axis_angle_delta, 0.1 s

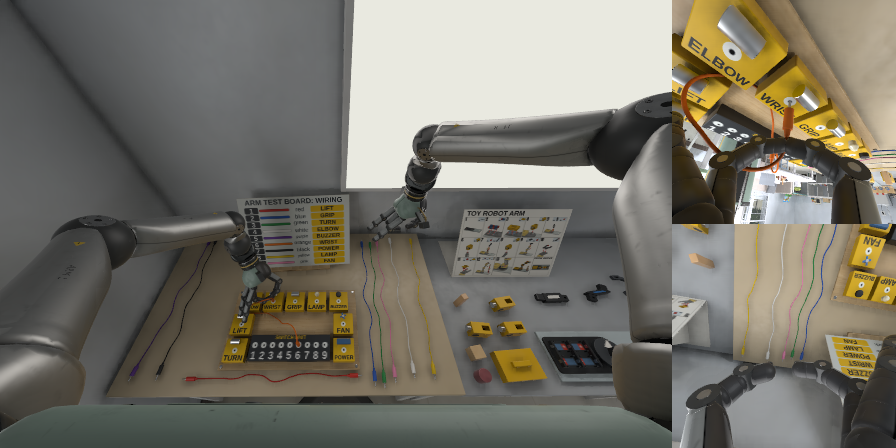R 596 -213 287, 0 0 -100, -25 97 0, 16, tips 0 -18 129, 23 103 129, 0 16 130, -23 103 129. L 450 225 84, -40 -34 -85, 70 -71 -4, 0, tips 0 9 130, 23 -104 128, 0 -4 131, -23 -104 128. Base. Head 0 49. Camera 134 1 843, 66 0 -75, 0 -100 0

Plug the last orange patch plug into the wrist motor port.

right position: 0.0 -0.1 0.0; gripper: 1.6; thumb: 0.0 0.0 0.0; index: 0.0 0.0 0.0; middle: 0.0 0.0 0.0; ring: 0.0 0.0 0.0
left position: 0.3 0.1 -0.2; rotation: -0.06 0.07 1.00 8.5; gripper: 0.1; thumb: 0.0 -1.6 -1.2; middle: 0.0 2.4 -2.0; ring: 0.0 0.0 0.0
base: 0.0 0.0 0.0
head: 0.1 0.0
